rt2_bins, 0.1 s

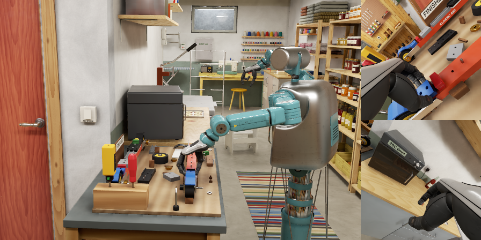R 459 -308 1218, 17 5 -98, 95 26 18, 21, tips 15 22 125, 15 72 126, 6 44 74. L 241 745 981, 1 1 -100, -87 -48 -1, 29, tips 16 -24 124, 24 -68 125, 7 -68 125. Base. Camera -486 1968 1495, 52 -83 -21, -84 -54 1

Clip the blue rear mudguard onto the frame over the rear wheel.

0 128 128 128 128 128 128 198 128 128 128 128 128 128 128 128 128 128 128 125 128 128 128 216 128 128 128 128 128 128 128 128 128 128 128 128
